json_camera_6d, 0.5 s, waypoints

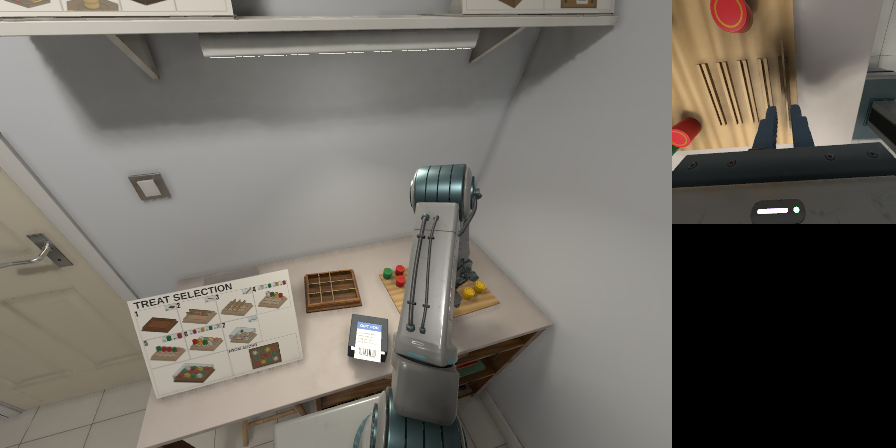R 339 283 875, 1 77 64, 29 61 -73, 15. Base. Head -14 40. Camera 855, 0 -77 -64
{"arm": {"position": [0.339, 0.283, 0.875], "rotation": [0.956, -0.193, 0.222, 0.294, 0.612, -0.734], "gripper": 0.015}, "base": [0.000, 0.000, 0.000], "head": [-0.245, 0.698]}

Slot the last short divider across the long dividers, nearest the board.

{"arm": {"position": [0.347, 0.288, 0.877], "rotation": [0.956, -0.198, 0.215, 0.292, 0.610, -0.737], "gripper": 0.015}, "base": [0.000, 0.000, 0.000], "head": [-0.246, 0.698]}
